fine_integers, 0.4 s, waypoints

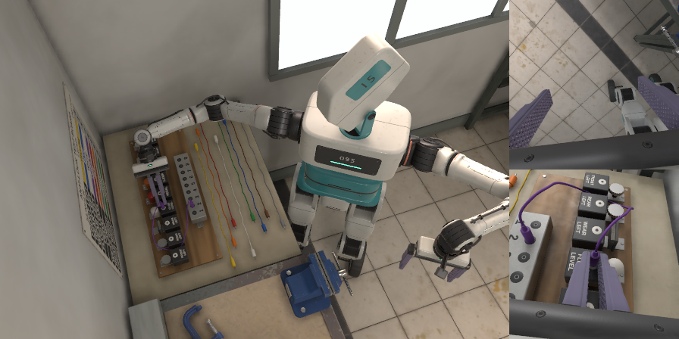R 317 -631 76, 59 41 -69, 58 -82 1, 13. L 399 301 281, 0 0 -100, 0 -100 0, 128. Base. Camera 973 -23 1576, -50 -17 -85, -29 96 -2
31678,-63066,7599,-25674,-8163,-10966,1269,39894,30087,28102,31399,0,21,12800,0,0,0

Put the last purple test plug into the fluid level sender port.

31260,-63072,5820,-25727,-8021,-10496,0,39979,29960,28102,31414,3,1,12800,2,4,3
